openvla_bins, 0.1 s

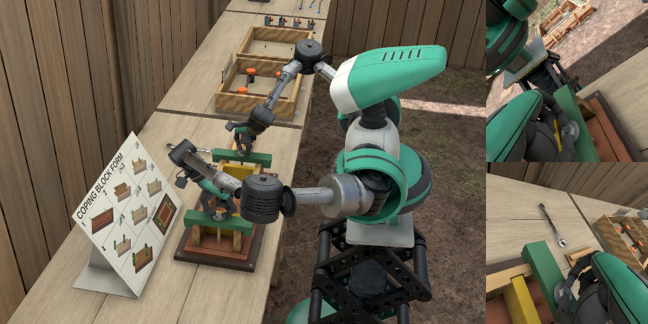R 0 -32 1851, -2 83 56, -40 -52 75, 6, tips 19 32 106, 19 60 109, 6 45 63, -10 42 56, -22 42 51. L -69 156 1571, -3 83 55, -99 -10 10, 6, tips 16 -32 106, 18 -60 109, 6 -45 62, -10 -43 56, -22 -42 51. Base. Camera 1148, 3 -83 -56

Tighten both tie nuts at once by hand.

128 128 128 129 94 104 25 128 127 128 128 128 128 128 128 128 128 128 128 128 128 128 128 128 127 129 95 107 25 128 129 128 128 126 128 128 128 128 128 128 128 128 128 128 128 128 128
